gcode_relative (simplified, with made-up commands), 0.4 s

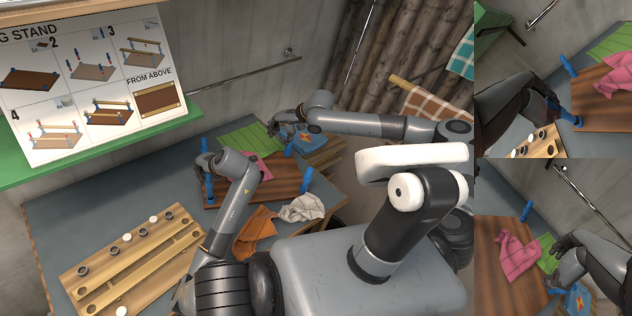R 659 -106 991, 1 0 -100, 82 57 1, 46, tips 17 16 123, 26 78 124, 6 78 124, -15 78 121. L 548 167 954, 8 4 -100, -92 -39 -9, 11, tips 17 -31 123, 24 -56 124, 6 -60 125, -13 -52 121. Base. Camera -116 283 1730, 67 -20 -71, -23 -97 7

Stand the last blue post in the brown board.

T1 G91 G1 X0.0 Y0.0 Z0.0 A0.0 B0.0 C0.0 S45.8
T2 G91 G1 X1.6 Y-2.8 Z-0.8 A0.0 B0.0 C0.0 S0.0
T2 M100 (thumb) -1.7 8.1 4.0
T2 M100 (index) 0.0 -5.0 2.0
T2 M100 (middle) 0.0 -2.8 0.8
